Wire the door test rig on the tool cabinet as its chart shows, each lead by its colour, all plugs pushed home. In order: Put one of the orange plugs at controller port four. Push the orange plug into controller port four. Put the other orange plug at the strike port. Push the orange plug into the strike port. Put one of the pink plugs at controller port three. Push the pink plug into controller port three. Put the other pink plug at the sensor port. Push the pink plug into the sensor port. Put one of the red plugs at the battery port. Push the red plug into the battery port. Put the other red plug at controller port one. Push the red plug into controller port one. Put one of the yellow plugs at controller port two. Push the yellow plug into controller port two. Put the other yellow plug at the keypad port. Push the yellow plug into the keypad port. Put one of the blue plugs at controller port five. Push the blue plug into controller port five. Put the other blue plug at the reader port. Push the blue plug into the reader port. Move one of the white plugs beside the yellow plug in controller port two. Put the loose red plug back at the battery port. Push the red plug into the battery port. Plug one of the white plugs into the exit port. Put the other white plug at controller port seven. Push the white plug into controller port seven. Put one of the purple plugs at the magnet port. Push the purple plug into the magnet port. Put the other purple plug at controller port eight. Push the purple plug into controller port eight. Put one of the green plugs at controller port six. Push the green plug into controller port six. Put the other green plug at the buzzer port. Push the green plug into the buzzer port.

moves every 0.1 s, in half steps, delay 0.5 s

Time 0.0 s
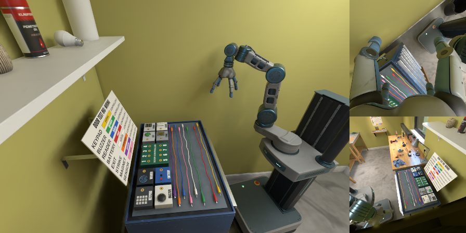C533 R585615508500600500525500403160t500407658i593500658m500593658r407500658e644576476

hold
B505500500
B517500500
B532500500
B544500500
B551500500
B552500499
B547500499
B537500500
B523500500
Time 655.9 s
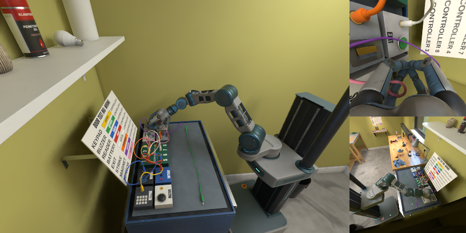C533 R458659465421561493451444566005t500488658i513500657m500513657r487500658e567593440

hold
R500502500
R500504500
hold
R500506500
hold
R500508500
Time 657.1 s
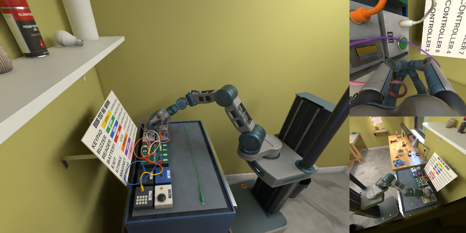C533 R458660465420560493451443566005t500489658i513500657m500513657r488500659e567593440

hold
hold
hold
hold
hold
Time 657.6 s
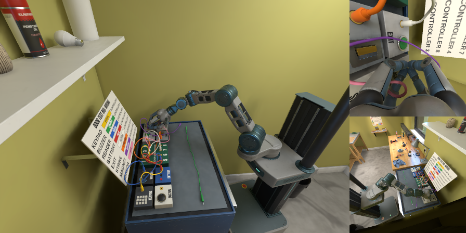C533 R458660465421561493451444567005t500489658i513500657m500513657r488500659e567593440

R500502500
R500504500
hold
R500506500
R500508500
hold
R500508500
R500510500
hold
R498500501500500500500
R500498500499500498500
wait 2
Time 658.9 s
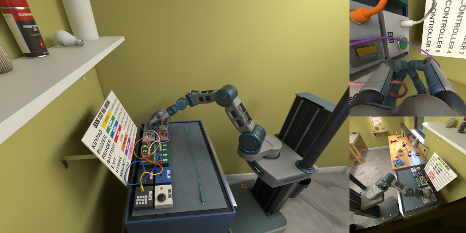C533 R458660465420560493451443566005t500489658i513500657m500513657r488500659e567593440

hold
hold
Rt500497499i494500497m500493496r497500499
Rt500485499i514500501m500514501r488500499
Ri516500501m500516500r488500499
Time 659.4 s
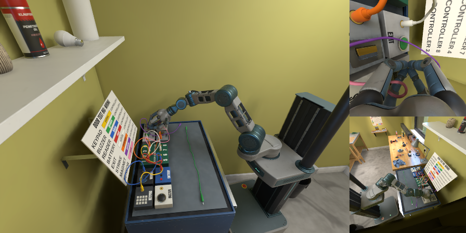C533 R458660465421561493451444567005t500489658i513500657m500513657r488500659e567593440

Rt500490500i517500501m500517501
Rt500498500i506500500m500506500
Ri499500500m500499500
hold
hold
hold
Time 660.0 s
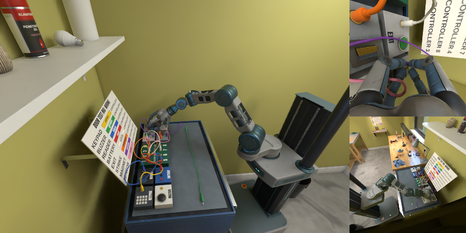C533 R458660465421561493451444567024t500477657i521500657m500520657r480500658e567593440

hold
R502498501499498498500
R500496500500498494500
R496494501503500487500
R491492496502500477500
R487492497503500468500
R482496501503500460500
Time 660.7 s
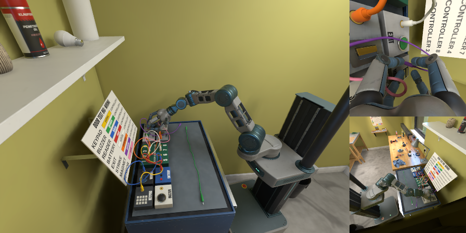C533 R458660465421561493451444567031t500475657i525500657m500525657r476500658e567593440

R479502500503500458500
R481504499504500462500
R485506500504500470500
R493504498501500483500
hold
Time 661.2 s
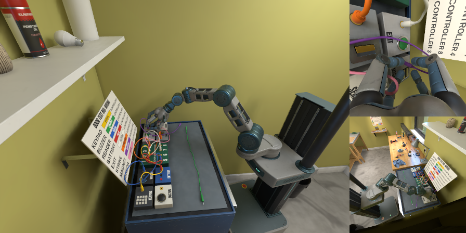C533 R457659464432573493442451565030t500475657i525500657m500525657r476500658e563594440

hold
R500500500500500500500
hold
hold
Rt500505500i495500500m500496500r505500500
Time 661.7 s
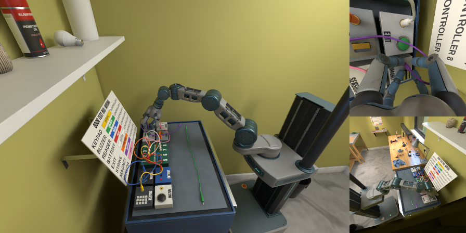C533 R453660464456590496430469564030t500475657i525500657m500525657r476500658e550603447

hold
Rt500505500i495500500m500496500r505500500
Rt500505500i495500500m500496500r505500500
Rt500505500i495500500m500496500r505500500
Rt500505500i495500500m500496500r505500500
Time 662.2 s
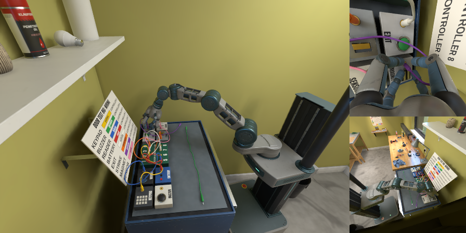C533 R453660464457590496430469564030t500476657i525500657m500525657r476500658e550603447

Rt500505500i495500500m500496500r506500500
Rt500505500i495500500m500496500r506500500
Rt500505500i495500500m500496500r506500500
Rt500503499i495500498m500497499r505500498
Rt500514492i478500487m500480488r522500486
